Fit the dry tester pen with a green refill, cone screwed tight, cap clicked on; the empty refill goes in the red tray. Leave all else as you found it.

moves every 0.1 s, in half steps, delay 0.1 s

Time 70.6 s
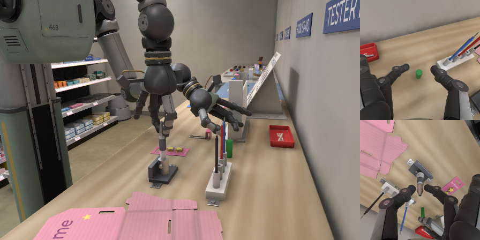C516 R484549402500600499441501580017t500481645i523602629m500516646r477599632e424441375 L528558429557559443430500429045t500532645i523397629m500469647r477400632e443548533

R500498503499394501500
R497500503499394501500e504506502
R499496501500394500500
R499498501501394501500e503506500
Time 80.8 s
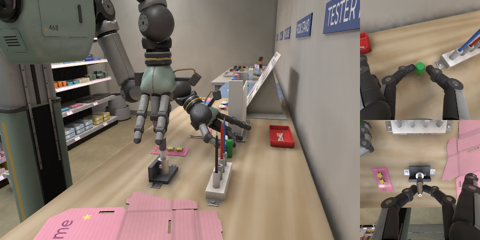C516 R484549402500600498470498405007t500487644i523593637m500511645r477594637e424443374 L528569428557559443430500429021t500521645i523397629m500483647r477401632e442548535

R499498501500602497500t500518491i500493504m500474486r500495503 Lt500495500m500506500
R499498501499602499500t500517492i500494503m500474486r500494504 Lt500494498i500501501m500511496r500497497
R499498501500602500500t500516492i500498501m500475487r500494503e503518497 Lt500480491i500505504m500531482r500499499
R499498501500602500500t500516493i500497502 Lt500468481i500506505m500546464r500502502
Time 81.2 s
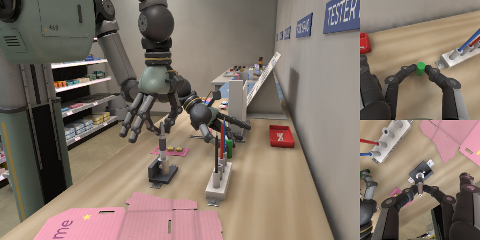C516 R484549402500600499413499451007t500488644i523585642m500512645r477587641e423449372 L528569428557559443430500429014t500518645i523397629m500486648r477401632e442548535

R499498501500604500500i500495502m500476488e503500503 Lt500465478i500506505m500548459r500505504
R499498501500604497500t500515493i500497502r500496502 L499496501t500464477i500506505m500549459r500506504
R497498503499602499500i500498501r500496502e501508499 L499488501t500465478i500506505r500506504
R499498501500604500500i500498501m500477489r500496502e504498504 L499480501t500466479i500507505r500506504
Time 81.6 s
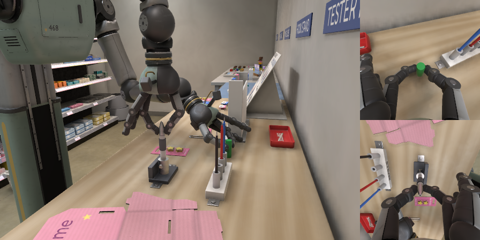C516 R484549402500600499403500526007t500487644i523581644m500512646r477582643e423450371 L528569429557559443430500429010t500516644i523404634m500488646r477406637e442548535

R500498503500602500500t500515493i500499500 L499472501i500507504r500507504
R497498503499602499500e503498503 L499464501i500507504r500507504
R497498503500604497500t500514493i500499500m500478489 L500460500i500507504
R497498503501602499500i500498501e503506500 L499464501i500507504r500505503
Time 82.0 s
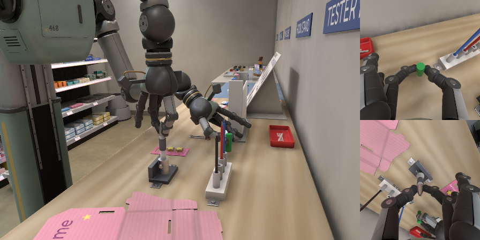C516 R484550402500600498450501586007t500487644i523580644m500512646r477578645e423450372 L528563428558559443430500429010t500516644i523412640m500488646r477414641e443548535

R499498501501600499500i500497501e504498504 L499470501i500507503r500505502
R500498503500602500500e504500504 L499476501
R498498504500602500500t500515493e507498507 L499486501i500504502
R498498504500604500500e504498504 Lr500502501
